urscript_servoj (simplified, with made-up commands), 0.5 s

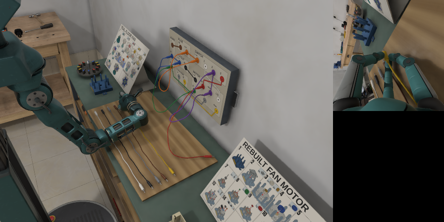R joints -6 17 83 96 -86 100, 464 272 887, -5 84 -55, 3 -55 -84, 6, tips 0 -20 152, 7 4 154, -6 3 153. Torso joints 624. Base. Camera 121 -834 1766, 38 67 -63, 88 -48 2
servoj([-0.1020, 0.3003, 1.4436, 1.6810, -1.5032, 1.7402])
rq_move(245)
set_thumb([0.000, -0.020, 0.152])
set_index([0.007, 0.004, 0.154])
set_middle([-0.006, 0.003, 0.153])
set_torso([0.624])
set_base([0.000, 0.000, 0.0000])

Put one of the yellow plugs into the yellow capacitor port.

servoj([-0.1033, 0.2852, 1.5524, 1.6729, -1.4921, 1.8364])
rq_move(244)
set_thumb([0.000, -0.011, 0.148])
set_index([-0.010, -0.006, 0.143])
set_middle([0.011, -0.006, 0.143])
set_base([0.000, 0.000, 0.0002])
